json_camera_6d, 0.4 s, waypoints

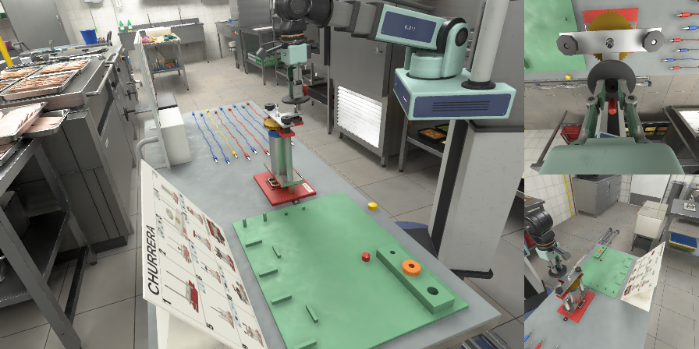R 98 -244 946, 9 87 49, -31 -44 84, 20. Base. Camera 568, -9 -87 -49
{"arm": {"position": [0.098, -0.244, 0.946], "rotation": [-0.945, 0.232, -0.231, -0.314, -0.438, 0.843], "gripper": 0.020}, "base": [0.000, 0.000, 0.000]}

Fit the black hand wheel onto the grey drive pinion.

{"arm": {"position": [0.100, -0.233, 0.951], "rotation": [-0.947, 0.229, -0.225, -0.307, -0.439, 0.844], "gripper": 0.000}, "base": [0.000, 0.000, 0.000]}
